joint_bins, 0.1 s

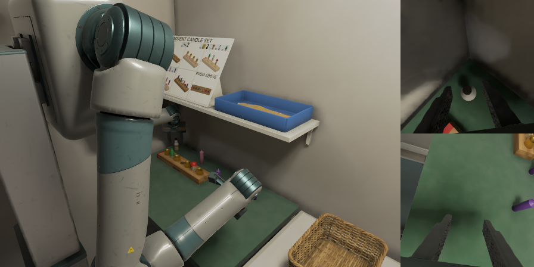R joints -20 8 11 125 40 -96 -92, 336 -213 97, 18 47 -87, 98 1 21, 59. L joints 17 21 -15 80 -3 -77 61, 644 441 58, 33 39 -86, 76 -65 -1, 56. Torso joints 915. Base. Camera -149 -649 705, 61 68 -41, 74 -67 0

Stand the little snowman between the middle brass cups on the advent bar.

128 128 128 128 128 128 128 117 128 128 128 126 128 130 128 112 128 128 128 128
